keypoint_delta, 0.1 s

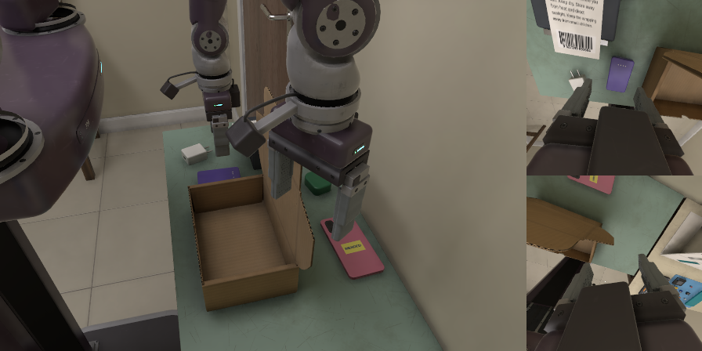R 53 329 336, -1 100 1, 70 1 -71, 84. L -96 483 696, 0 100 0, 20 0 -98, 78. Base. Camera 596, -1 64 76, 100 1 0

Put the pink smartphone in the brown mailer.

R539515468493502485515498510 L488535478502499499502500499 B500500500
